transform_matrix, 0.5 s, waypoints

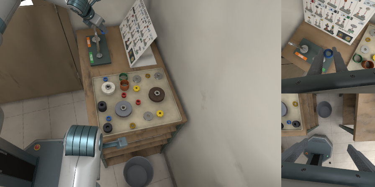R 507 -125 342, 0 0 -100, 0 -100 0, 128. L 502 614 278, 34 36 -87, 74 -67 1, 28. Base. Camera 589 -253 1020, 11 51 -85, 99 -7 8
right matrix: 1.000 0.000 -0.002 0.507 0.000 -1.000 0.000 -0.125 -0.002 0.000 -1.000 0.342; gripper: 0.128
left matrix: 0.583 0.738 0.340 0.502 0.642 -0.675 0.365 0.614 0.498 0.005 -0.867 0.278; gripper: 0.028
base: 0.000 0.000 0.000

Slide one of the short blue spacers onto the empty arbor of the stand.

right matrix: 1.000 0.000 -0.002 0.507 0.000 -1.000 -0.001 -0.125 -0.002 0.001 -1.000 0.342
left matrix: 0.583 0.740 0.335 0.450 0.643 -0.673 0.365 0.648 0.496 0.002 -0.869 0.286; gripper: 0.020
